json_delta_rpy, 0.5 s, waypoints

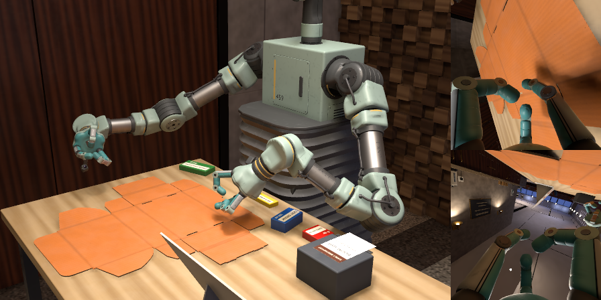R 673 -190 144, 34 94 -3, -90 33 27, 9, tips 0 0 146, 17 9 108, -16 10 109. L 453 131 51, 47 -55 -69, -85 -8 -51, 10, tips 0 0 147, 16 -10 108, -17 -10 109. Base. Camera 1153 1169 657, -54 -77 -34, -82 57 -1

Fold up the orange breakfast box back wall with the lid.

{"right": {"position": {"x": 3.8, "y": -2.6, "z": -3.5}, "rotation": {"roll": 0.2, "pitch": 0.2, "yaw": 0.1}, "thumb": {"thumb_x": 0.0, "thumb_y": 0.6, "thumb_z": 0.2}, "index": {"index_x": 0.1, "index_y": 0.0, "index_z": -0.1}, "middle": {"middle_x": 0.0, "middle_y": -0.8, "middle_z": 0.5}}, "left": {"position": {"x": 3.0, "y": -2.7, "z": -1.3}, "rotation": {"roll": 0.1, "pitch": 0.2, "yaw": 0.0}, "thumb": {"thumb_x": 0.0, "thumb_y": 0.0, "thumb_z": -0.1}, "index": {"index_x": -0.1, "index_y": 0.1, "index_z": -0.2}, "middle": {"middle_x": 0.1, "middle_y": 0.1, "middle_z": -0.2}}, "base": {"forward": 22.5, "left": -11.8, "turn_left": 1.7}}
